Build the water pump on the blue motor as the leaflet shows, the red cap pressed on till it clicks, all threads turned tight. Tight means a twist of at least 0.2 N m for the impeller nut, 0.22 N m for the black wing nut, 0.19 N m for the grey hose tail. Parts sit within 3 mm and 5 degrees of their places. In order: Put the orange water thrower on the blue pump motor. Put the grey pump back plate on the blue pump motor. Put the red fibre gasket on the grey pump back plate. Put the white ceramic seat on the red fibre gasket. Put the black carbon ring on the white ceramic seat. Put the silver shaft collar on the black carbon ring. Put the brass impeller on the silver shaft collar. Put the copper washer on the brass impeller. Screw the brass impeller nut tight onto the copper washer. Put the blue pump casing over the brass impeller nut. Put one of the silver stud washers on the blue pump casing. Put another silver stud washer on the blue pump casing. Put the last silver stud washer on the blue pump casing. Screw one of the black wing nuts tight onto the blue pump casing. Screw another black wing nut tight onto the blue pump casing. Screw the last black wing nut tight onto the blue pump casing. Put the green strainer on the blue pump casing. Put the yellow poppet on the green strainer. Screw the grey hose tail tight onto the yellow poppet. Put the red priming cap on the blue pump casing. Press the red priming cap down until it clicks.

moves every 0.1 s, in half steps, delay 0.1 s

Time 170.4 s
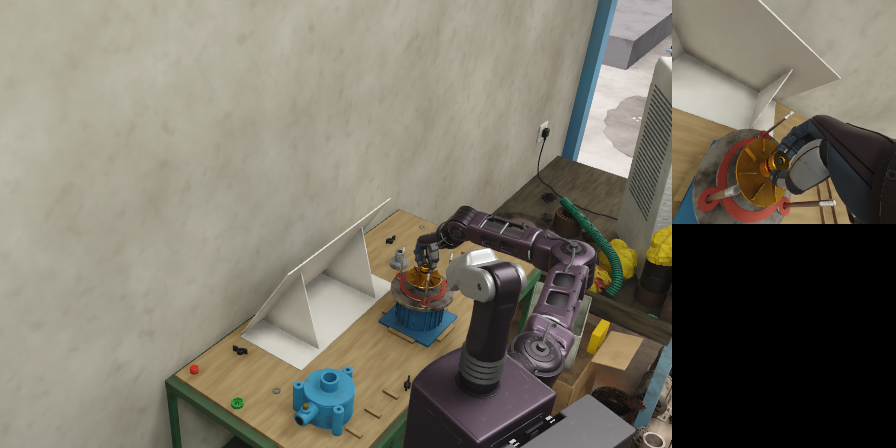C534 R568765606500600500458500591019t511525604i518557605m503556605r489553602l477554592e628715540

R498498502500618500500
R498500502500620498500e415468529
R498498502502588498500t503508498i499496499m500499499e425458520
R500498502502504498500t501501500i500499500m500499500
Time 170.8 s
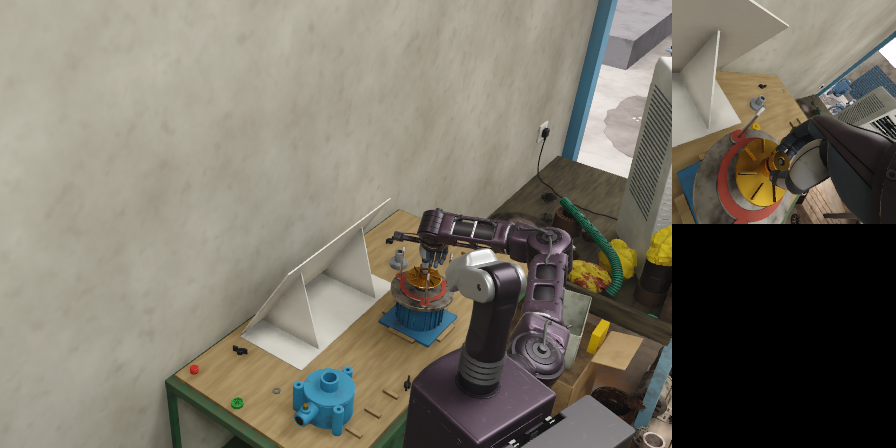C534 R567765606499600499535501594019t510524604i518556605m503555605r489553602l477554592e617711545

R500498500500426500500t501498500i500502500m500502500r500502500l500502500
R502498498498386500500t501498500i501503500m500503500r500503500l500503500
R501498496500384500500m500502500e564516475
R499498496500392500500i500499500
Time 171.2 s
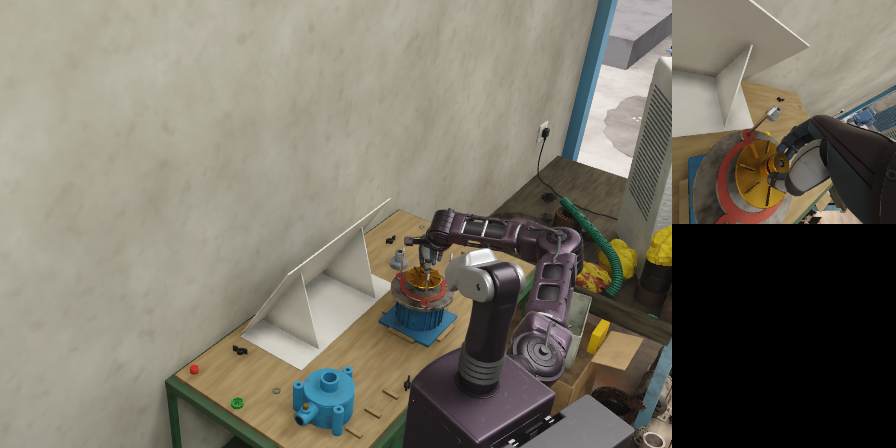C534 R567765607500600499488501599025t511520604i518558605m503558605r489555602l477557592e621709543

R499498496500400500500i500499500
R500500498500406500500t500499500r500505500l500505500
R500498500502408500500
R500498500502406500500t502501500i499499500m500499500r500499500l500498500e472532517
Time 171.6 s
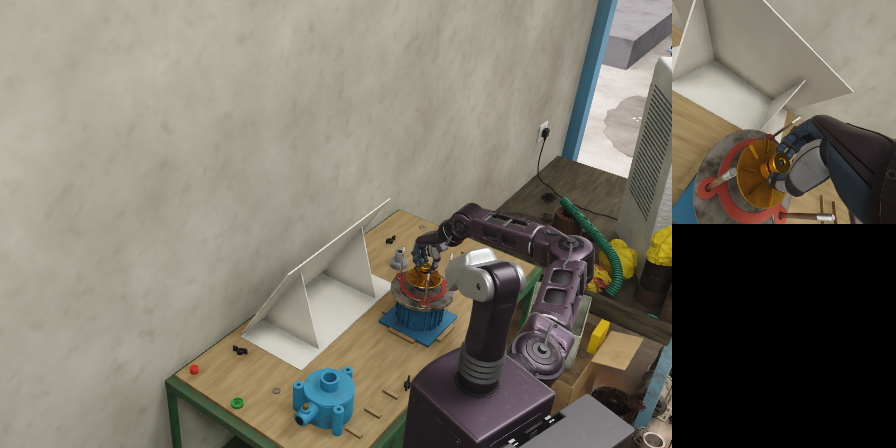C534 R567765606501600499428501570025t511520604i518558605m503558605r489558602l477560592e627712540

R500498498500394500500t502506499r500496500
R497500495500404502500t502511498i499496499m500498500
R495500495500476502500t502514496i500494498m500498499r500497500l500498500
R497498495502558498500
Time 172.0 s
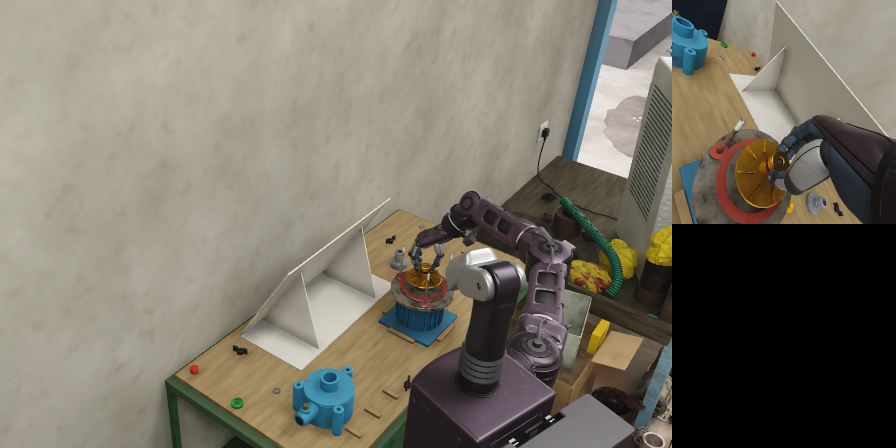C534 R568765607500600500401500514021t513523604i517557605m503557605r489555602l477557592e618718545

R499498496502598498500t500513496i500496499
R497498495502602500500t502511497i499494499m500499500l500499500
R494498497502598502500
R494498499502598500500i499492499
